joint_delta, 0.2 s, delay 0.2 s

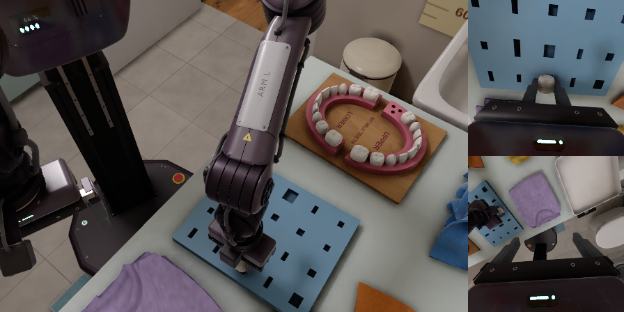R joints 134 21 -123 93 -74 39 156, 488 -133 332, 1 1 -100, 1 -100 -1, 110. L joints 86 22 -111 74 -67 3 80, 525 111 43, 0 0 -100, 89 45 0, 32. Torso joints 790. Base. Camera 788 -42 831, -50 27 -82, 49 87 -1

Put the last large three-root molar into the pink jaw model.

R498501503500497497499500 L566525485555483539510469 B500500500
